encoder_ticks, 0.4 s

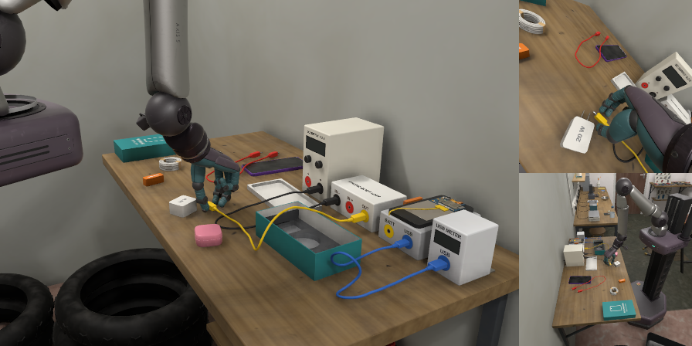R joints 21 52 -5 131 -28 -42 6, 404 -91 15, 0 3 -100, 100 -1 0, 22, tips 15 29 124, 23 65 126, 6 65 126, -10 40 66, -21 39 60. Torso joints 791. Base. Camera -229 -730 408, 73 59 -35, 63 -78 0
2284,2642,1991,3543,1726,1571,2116,22,15,29,124,23,65,126,6,65,126,-10,40,66,-21,39,60,791,0,0,2048

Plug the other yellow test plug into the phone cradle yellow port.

2284,2645,1991,3542,1728,1568,2114,10,15,34,124,23,58,125,6,59,125,-10,40,66,-21,39,60,791,0,0,2048
